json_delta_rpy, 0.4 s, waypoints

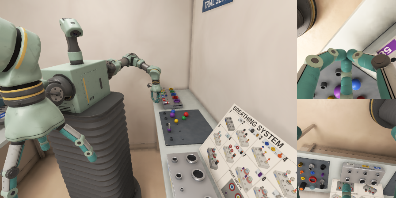R 330 -462 337, 0 0 -100, 0 100 0, 142, tips 0 -82 147, 71 41 147, -71 41 147. L 298 476 74, 2 0 -100, -2 100 0, 2, tips 0 9 147, 7 -4 146, -7 -4 147. Base. Camera 617 -632 583, -31 87 -39, 95 31 -5

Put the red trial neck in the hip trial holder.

{"right": {"position": {"x": -0.1, "y": 0.4, "z": 0.2}, "rotation": {"roll": 0.1, "pitch": 0.0, "yaw": 0.0}}, "left": {"position": {"x": 3.8, "y": 4.5, "z": 20.1}, "rotation": {"roll": -3.1, "pitch": -10.8, "yaw": 13.2}, "grip": 0.22, "thumb": {"thumb_x": 0.0, "thumb_y": 14.1, "thumb_z": 0.3}, "index": {"index_x": 13.4, "index_y": -7.6, "index_z": 0.6}, "middle": {"middle_x": -13.4, "middle_y": -8.6, "middle_z": 0.6}}, "base": {"forward": -0.1, "left": -0.2, "turn_left": 0.0}}
